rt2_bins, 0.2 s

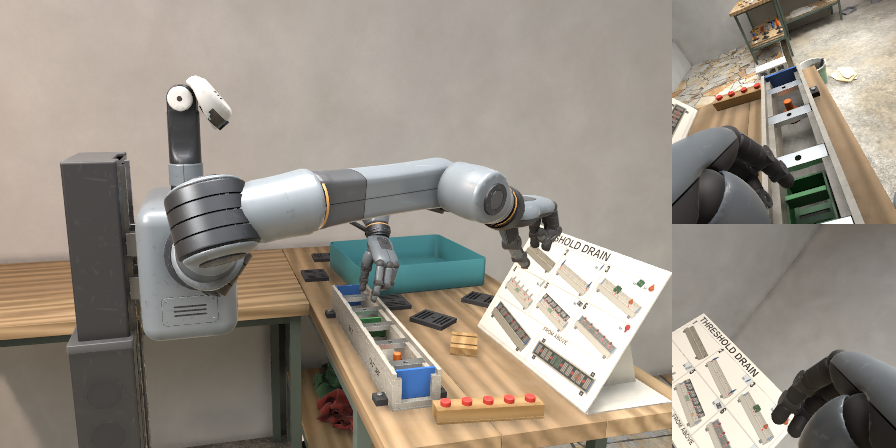R 588 -343 329, 45 22 -87, 79 37 50, 31, tips 17 23 124, 26 71 124, 6 70 124, -13 40 66. L 471 129 113, -26 -1 -97, -19 98 4, 40, tips 16 -10 125, 27 -85 127, 6 -48 97, -13 -40 66. Base. Camera 56 -1111 565, 25 94 -21, 97 -25 0

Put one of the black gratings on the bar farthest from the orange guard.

0 128 128 128 128 128 128 172 128 128 128 128 128 128 128 128 128 128 128 128 128 128 128 128 128 128 0 129 136 126 129 120 126 128 99 135 128 128 128 128 128 128
